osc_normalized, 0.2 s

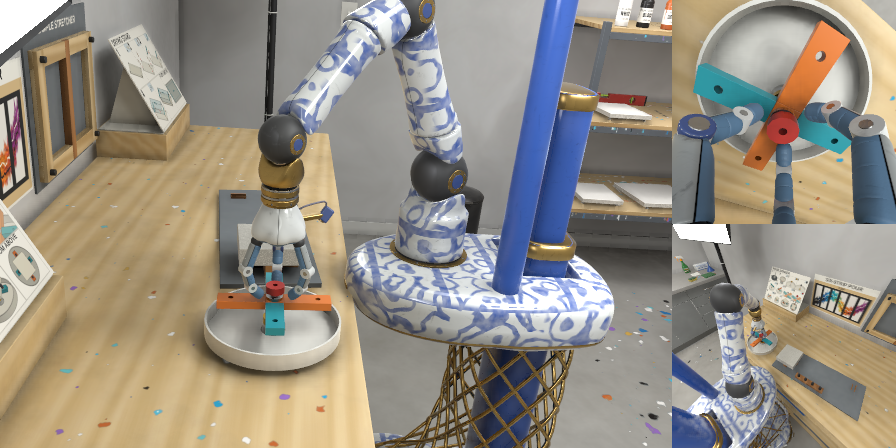R 367 255 959, -1 0 -100, 0 100 0, 47, tips 0 -31 147, 27 16 146, -27 16 146. Base. Camera 357 1231 1475, -8 -92 -38, -100 5 8

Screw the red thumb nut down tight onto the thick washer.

[-0.001, 0.001, 0.006, 0.010, 0.009, 0.669, 0.34, 0.000, 0.000, 0.000, 0.000, 0.000, 0.000, 0.000, 0.000, 0.000, 0.000, 0.000, 0.000]
